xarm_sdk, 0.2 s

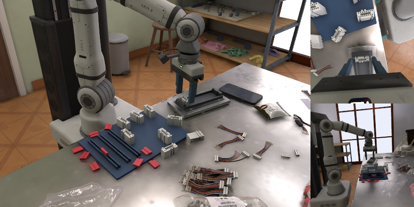R 386 128 807, -1 0 -100, -96 28 1, 59. Camera 871 -530 1271, -58 62 -52, 72 69 1
arm.set_servo_cartesian([385.7, 128.4, 806.7, 179.5, 0.0, -106.3])
arm.set_gripper_position(456)

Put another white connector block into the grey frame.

arm.set_servo_cartesian([390.9, 118.4, 817.5, 179.5, 0.0, -102.3])
